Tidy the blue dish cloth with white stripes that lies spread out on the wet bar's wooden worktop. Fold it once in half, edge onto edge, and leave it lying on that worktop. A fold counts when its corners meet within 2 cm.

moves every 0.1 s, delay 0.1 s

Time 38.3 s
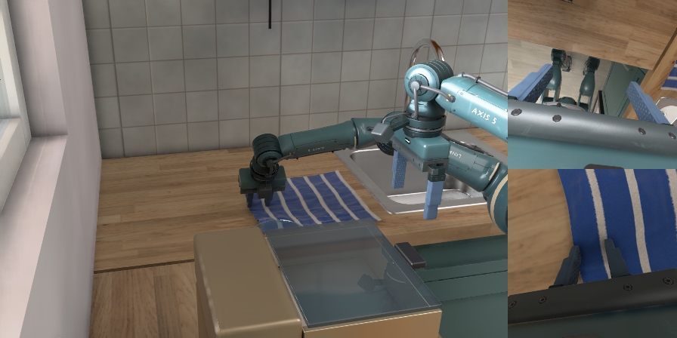C524 R504670572491588547599501517036e583614551 L572614470500600500480500598110e624582421

hold
hold
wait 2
R501502500499500499490
R501502500499500499490
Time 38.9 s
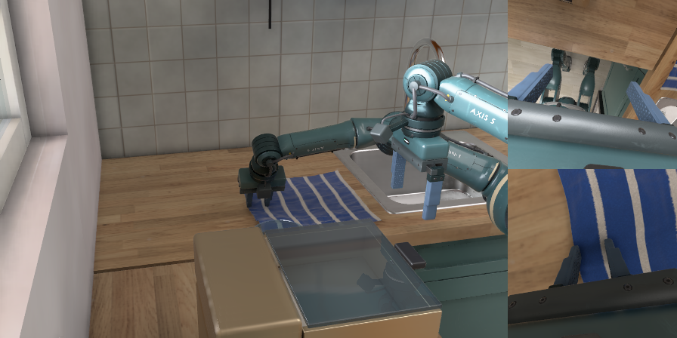C524 R504670572492588547599501517036e583613551 L571615470500600500480500598110e624582421

R501501500500500499490
R500501501500500500490
R500502501500500500490
R500502501500500500492
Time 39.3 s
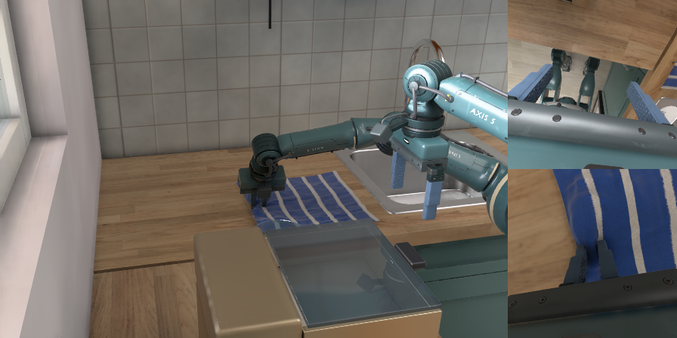C524 R504670572492588546599500517016e583613551 L571615470500600500480500598110e624582421

R500501500500500499494
hold
R500502500500500500495
hold
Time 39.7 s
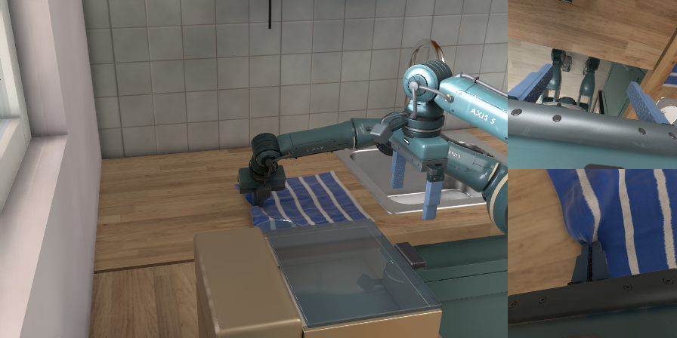C524 R504670572492588546599500517003e583614551 L571615470500600500480500598110e624582421

hold
hold
R504496501
R508490502499500499500
